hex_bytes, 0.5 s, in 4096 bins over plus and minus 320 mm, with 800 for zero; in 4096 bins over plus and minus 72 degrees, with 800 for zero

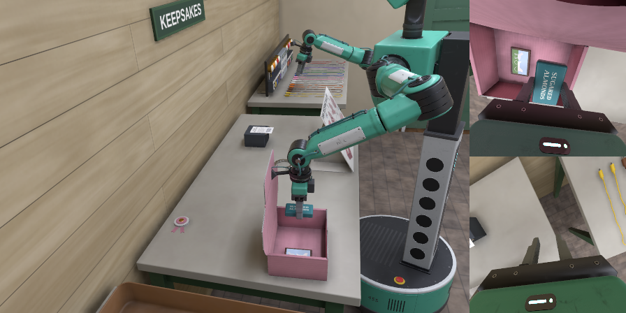R 331 590 2119, -23 96 15, 53 -1 85, 34. L 157 733 992, 0 100 0, 21 0 98, 54. Base. Camera 861, -4 46 89, 100 8 0

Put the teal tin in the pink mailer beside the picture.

800800800800800800B027EB7D395F8008008008D6800800800
